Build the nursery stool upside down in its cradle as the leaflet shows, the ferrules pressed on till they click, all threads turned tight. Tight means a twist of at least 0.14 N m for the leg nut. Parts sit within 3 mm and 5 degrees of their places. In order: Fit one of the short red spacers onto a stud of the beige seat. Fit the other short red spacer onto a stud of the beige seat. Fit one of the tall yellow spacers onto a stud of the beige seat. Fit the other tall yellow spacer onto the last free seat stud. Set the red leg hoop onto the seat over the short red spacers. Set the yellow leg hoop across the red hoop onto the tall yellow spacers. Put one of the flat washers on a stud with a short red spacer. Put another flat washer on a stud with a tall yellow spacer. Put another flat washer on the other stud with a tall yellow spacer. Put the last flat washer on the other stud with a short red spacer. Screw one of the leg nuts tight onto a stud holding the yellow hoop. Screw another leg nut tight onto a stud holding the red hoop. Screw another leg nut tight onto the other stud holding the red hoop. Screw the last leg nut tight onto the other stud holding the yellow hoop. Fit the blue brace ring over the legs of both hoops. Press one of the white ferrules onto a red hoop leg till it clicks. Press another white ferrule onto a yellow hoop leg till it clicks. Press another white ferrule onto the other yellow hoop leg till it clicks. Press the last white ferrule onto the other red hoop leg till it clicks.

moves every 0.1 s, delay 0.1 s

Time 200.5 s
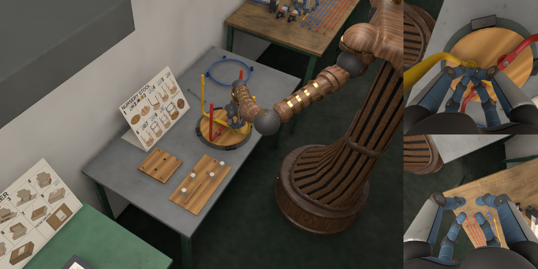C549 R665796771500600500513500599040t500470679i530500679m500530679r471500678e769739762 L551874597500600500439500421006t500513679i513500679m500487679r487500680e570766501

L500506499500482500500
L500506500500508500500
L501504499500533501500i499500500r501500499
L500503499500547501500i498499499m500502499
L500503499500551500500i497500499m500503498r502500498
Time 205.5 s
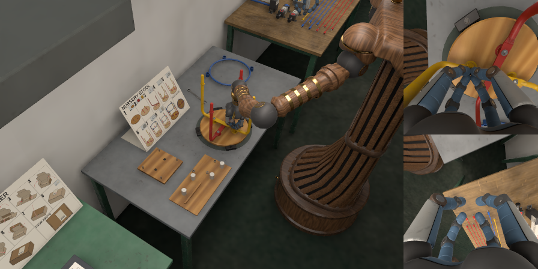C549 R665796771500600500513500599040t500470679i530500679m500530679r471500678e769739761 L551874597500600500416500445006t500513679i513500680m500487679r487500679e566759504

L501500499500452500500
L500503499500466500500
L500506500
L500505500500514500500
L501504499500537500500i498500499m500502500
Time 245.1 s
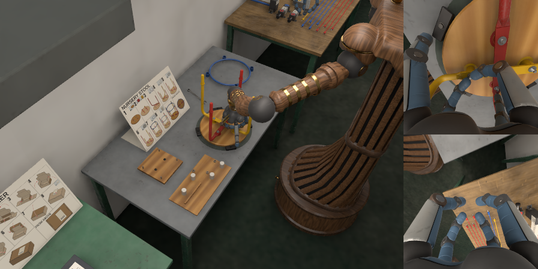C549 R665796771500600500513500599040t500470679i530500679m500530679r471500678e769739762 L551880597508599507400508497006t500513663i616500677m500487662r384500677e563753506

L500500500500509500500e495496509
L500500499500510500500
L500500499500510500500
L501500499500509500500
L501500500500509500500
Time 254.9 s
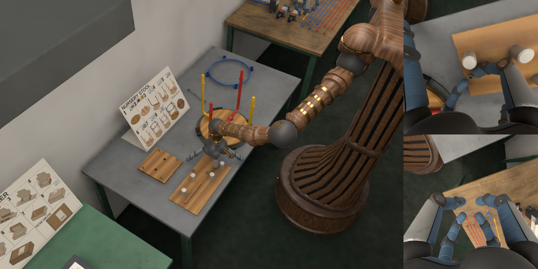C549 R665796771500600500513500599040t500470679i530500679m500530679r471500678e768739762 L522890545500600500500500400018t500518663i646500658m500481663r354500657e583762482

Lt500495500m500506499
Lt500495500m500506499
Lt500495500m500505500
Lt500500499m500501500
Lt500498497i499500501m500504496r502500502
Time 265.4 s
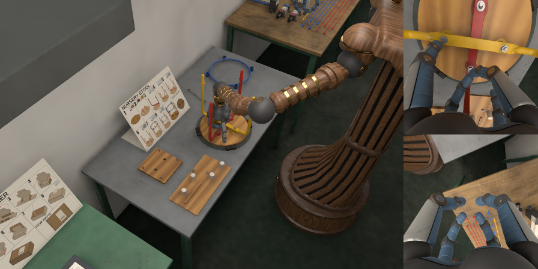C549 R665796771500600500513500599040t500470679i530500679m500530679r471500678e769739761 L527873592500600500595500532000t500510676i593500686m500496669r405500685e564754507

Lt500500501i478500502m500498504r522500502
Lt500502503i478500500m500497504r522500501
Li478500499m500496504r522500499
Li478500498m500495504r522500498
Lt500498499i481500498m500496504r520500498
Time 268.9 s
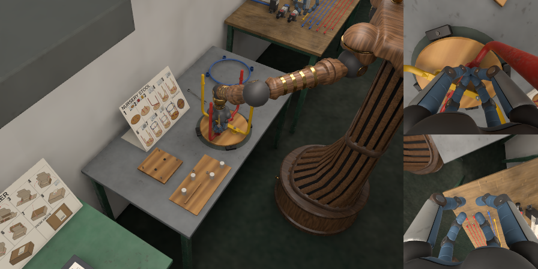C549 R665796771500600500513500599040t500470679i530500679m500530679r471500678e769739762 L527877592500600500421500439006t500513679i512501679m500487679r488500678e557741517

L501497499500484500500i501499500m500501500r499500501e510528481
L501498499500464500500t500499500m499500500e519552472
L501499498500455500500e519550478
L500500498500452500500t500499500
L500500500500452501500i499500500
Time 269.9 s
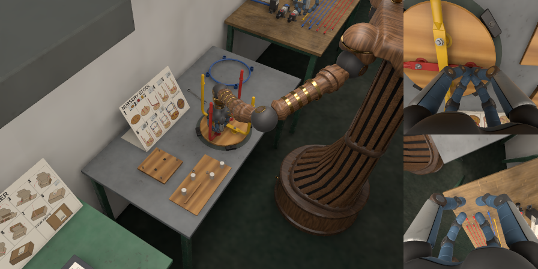C549 R665796771500600500513500599040t500470679i530500679m500530679r471500678e769739761 L527876592500600500536500407007t500513679i513500679m500487679r487500679e568766504

L501500500500452500500e507518500
L501500500500451500500
L500499499500451500500e508519501
L501500499500452500500
L501500499500451500500e509520502
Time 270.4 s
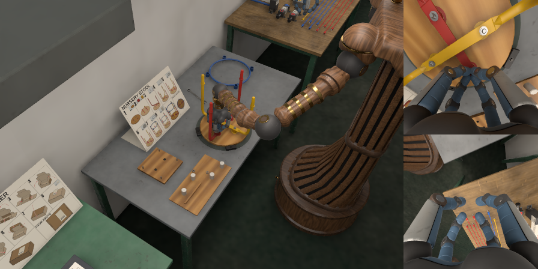C549 R665796771500600500513500599040t500470679i530500679m500530679r471500678e769739761 L527876592500600500597500475007t500513679i513500679m500487679r487500679e573776503

L501501499499457501500
L500504499499477501500
L500506500500500500500
L501504500500525500500e493491503
L501503499500543500500i498500499m501502499r501500499e489482502
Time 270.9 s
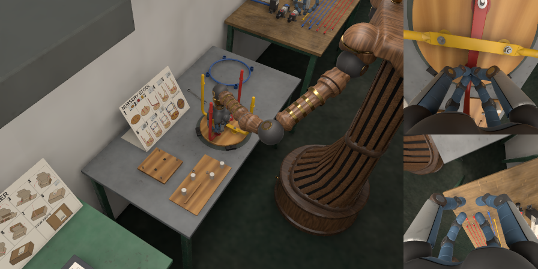C549 R666796771500600500513500599040t500470679i530500679m500530679r471500678e769739762 L527877592500600500595500530007t500513679i513500679m500487679r487500679e577783503

L500503499500549500500t500498499i498501499m502504499r502500499
L500503499500550500500t500497498i497502499m503505498r503500498e489481503
L501503499500550500500i496502498m503506498
L501503499500550500500t500496498i496502498r504500498e489482505
L501503499500550499500i495502497m502506497
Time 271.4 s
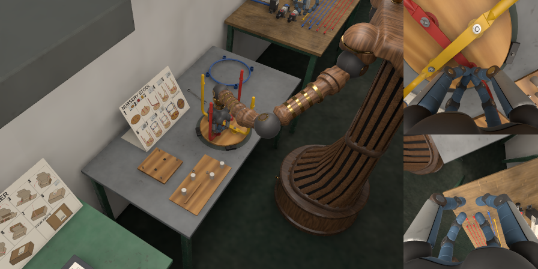C549 R665796771500600500513500599040t500470679i530500679m500530679r471500678e768739762 L527877592499600500584500446006t500513679i513500679m500487679r487500679e571773504

L501503499500550499500e491484506
L501503499500550499500
L501503498500549500500e491485508
L501503498501548500500
L501503498500548500500
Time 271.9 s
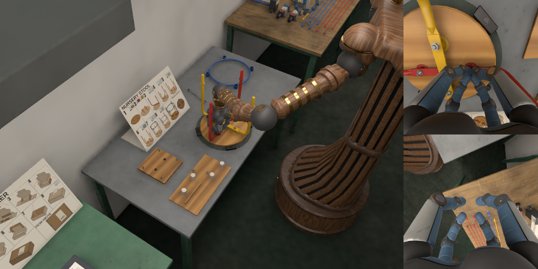C549 R665796771500600500513500599040t500470679i530500679m500530679r471500678e769739762 L527877592500600500496500400005t500512679i512501678m501488679r488500679e566762506

L501503499500548500500e492488509
L501503499500548499500
L501503498500548499500
L501501498500537500500e495491507
L501498499500518500500
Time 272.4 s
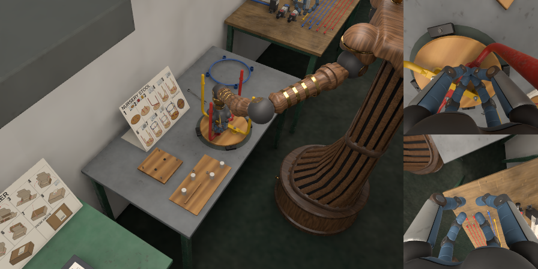C549 R665796771500600500513500599040t500470679i530500679m500530679r471500678e768739762 L527877592501600500425500434005t500512679i512501678m501488679r488500679e563756508

L500497499500494500500t500500501i500499501m499500500r500500501
L500497499500471500500t500500501
L501498499500458500500t500499500i500499500e503510498
L501499499500454500500t500499499r501500499
L501500499500453500500
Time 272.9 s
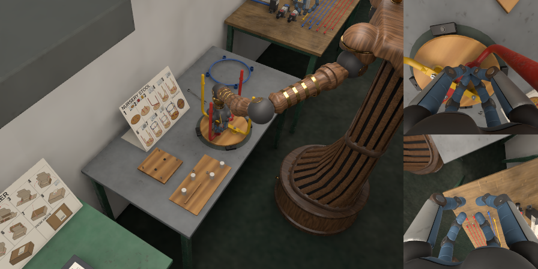C549 R665796771500600500513500599040t500470679i530500679m500530679r471500678e769739761 L527876592501600500442500419006t500513680i513501680m500488679r487500680e564757507

L500500499500453501500e505513497
L501500500500453501500
L501499500500453500500e505514499
L501500499500453500500
L500500499500461500500
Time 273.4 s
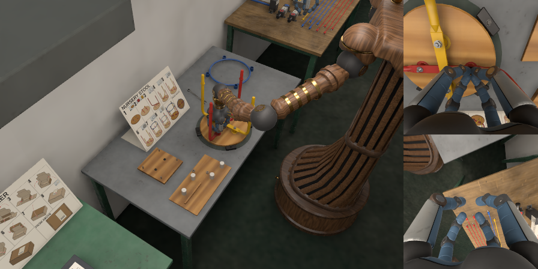C549 R665796771500600500513500599040t500470679i530500679m500530679r471500678e769739761 L527876592500600500529500404006t500513679i513500679m500488679r487500679e567764505

L501500500500480500500
hold
hold
hold
L500499499500479500500e501505501
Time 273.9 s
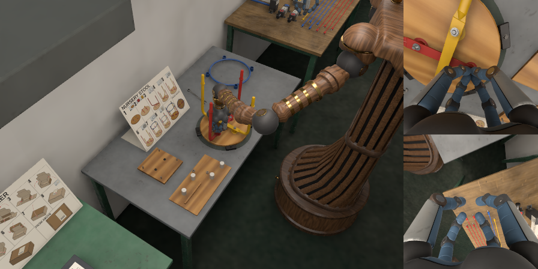C549 R665796771500600500513500599040t500470679i530500679m500530679r471500678e769739761 L527877592500600500561500421006t500513679i513500679m500488679r487500679e569768504

L500499499500458500500
L501500499500451500500e508518499
L501500499500451501500
L501500499500451501500e509520500
L501500500500451500500
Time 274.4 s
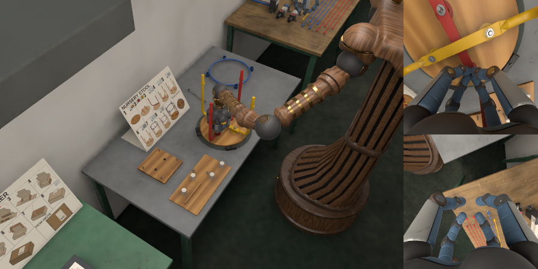C549 R665796771500600500513500599040t500470679i530500679m500530679r471500678e769739761 L527876592500600500599500488006t500513679i513500679m500488679r487500679e573775503

L500501499500461500500e507517503
L500505499500481500500
L500506499500505500500
L501504499500529501500i498499500e492489503
L501503499500545501500t500499499i498499499r502500499e489482503
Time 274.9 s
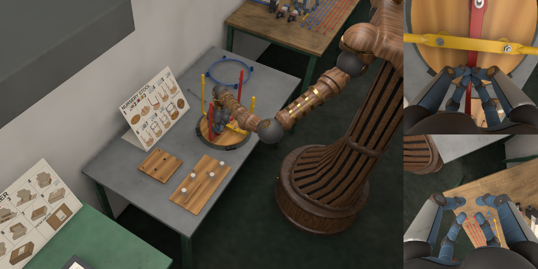C549 R666796771500600500513500599040t500470679i530500679m500530679r471500678e769739762 L527877592500600500598500522006t500513679i513500679m500487679r487500679e576782503

L501503499500550500500t500498499i496499499m500501499r503500499
L500504499500550499500t500497498i496500498r504500499e489482505
L500503499500550499500i495501498m501502498r505499498e488481506
L501503499500551500500i494502497m502503498
L501503499500550500500e491484506
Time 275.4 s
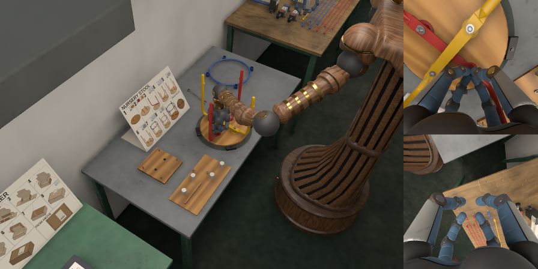C549 R666796771500600500513500599040t500470679i530500679m500530679r471500678e768739762 L527878592500600500576500435006t500512679i513499679m500487679r487500680e570771504

L500503499500550500500
L501503499500550500500e491485507
L501503499500549500500
L500503499500548499500
L500503499500548499500e493488508
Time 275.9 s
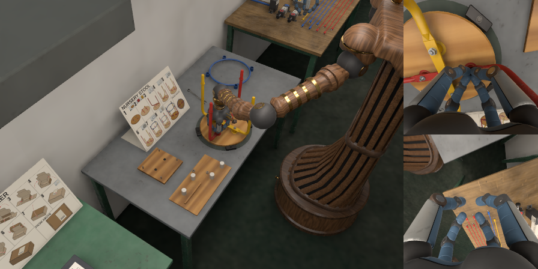C549 R666796771500600500513500599040t500470679i530500679m500530679r471500678e768739762 L527878592500600500493500400005t500512679i513500679m500487678r487500679e566762506

L501503499500548500500
L501503499500548500500e494490508
L501503499500547500500
L501500499500533500500e495492507
L501497499501514500500
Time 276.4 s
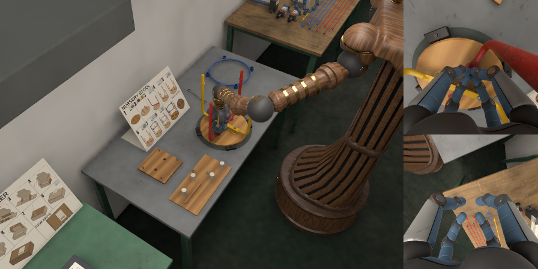C549 R665796771500600500513500599040t500470679i530500679m500530679r471500678e768739762 L527878592500600500419500441005t500512679i513500679m501487678r487500679e563755509

L500497498501490500500t500500501i499500500m499500501r501500499
L500497498500467500500e502506498
L501499499500456500500
L501499500500453500500i499500499e504512498
L501499500500453500500
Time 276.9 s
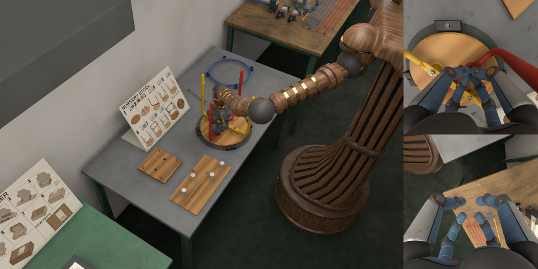C549 R665796771500600500513500599040t500470679i530500679m500530679r471500678e769739761 L527877592500600500453500412006t500513680i513500680m500487680r487500679e564756507

L500500500500453500500
L501500499500453500500t500500499e504514499
L501500499500454500500
L500499500500454500500
L501500499500453500500r501500500e506516499
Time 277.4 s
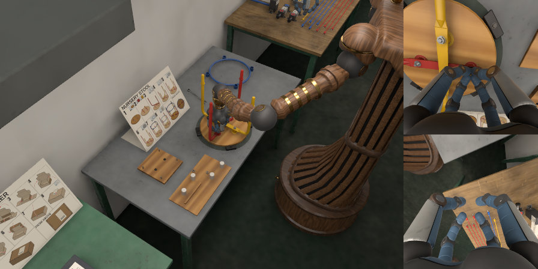C549 R665796771500600500513500599040t500470679i530500679m500530679r471500678e769739761 L527877592500600500541500409007t500513679i513500679m500487680r487500679e567763505

L501500499500452500500
L501500499500451500500e507517499
L501499500500451500500
L500499500500452501500e507518501
L501500499500452500500
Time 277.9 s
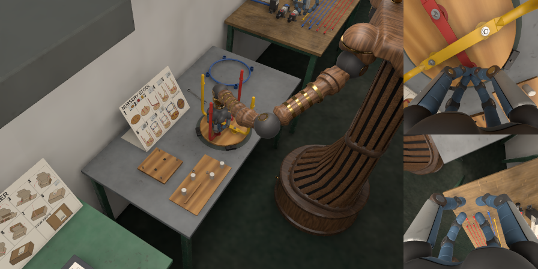C549 R665796771500600500513500599040t500470679i530500679m500530679r471500678e769739761 L527876592500600500598500479007t500513679i513500679m500487680r487500679e571773503

L501500499500453500500e508519502
L500503499500470500500
L500506500500492501500
L501505500500518501500
L501503499500539500500t500498500m500502499e490486504
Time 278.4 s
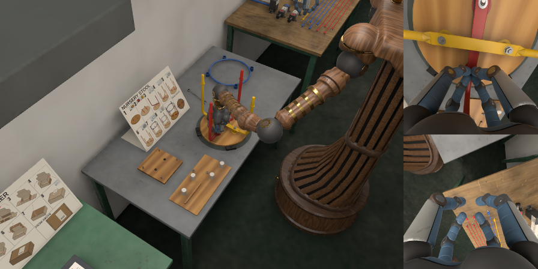C549 R665796771500600500513500599040t500470679i530500679m500530679r471500678e769739762 L527878592500600500596500529007t500513679i513500679m500487680r487500680e575781503

L501503499500548500500i498500499m501503498r502501498
L501503499500550500500t500497500m502504497r503501498e489481505
L500503499500550500500t500496499i497501499m503505497
L500503499500550500500i496502498m503506497r504501498e489483507
L501503499500550500500t500495497m503507497r505500498
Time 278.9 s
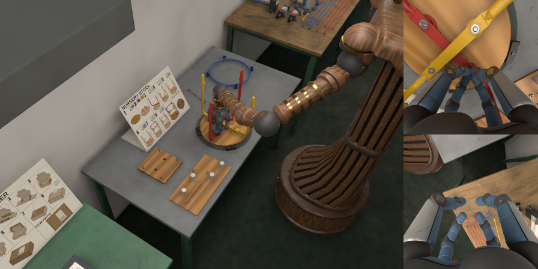C549 R665796771500600500513500599040t500470679i530500679m500530679r471500678e768739762 L527878592500600500582500443006t500513680i513499679m500487679r487500679e570771504

L500503499500549500500e491485507
L500503499500548500500
L501503499500548500500t500500499i499500500m498500500r500499500e492487508
L501503499500548500500i498499499m496499501
L501503499500548499500m496499501r499499500
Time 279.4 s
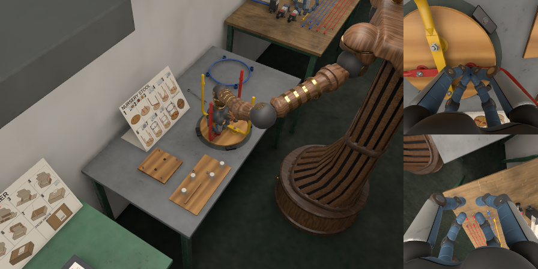C549 R665796771500600500513500599040t500470679i530500679m500530679r471500678e768739762 L527878592500600500504500400006t500513679i513500679m500487679r487500679e566762506

L501503499500548500500t500498498i497499499m497500500r500499500e492487509
L500503499500548500500t500497498i497500499m499502499r502498500
L500502499500548500500t500496499i496501499m501504499r503498499
L501502499500543500500e495492507
L501499499500526500500
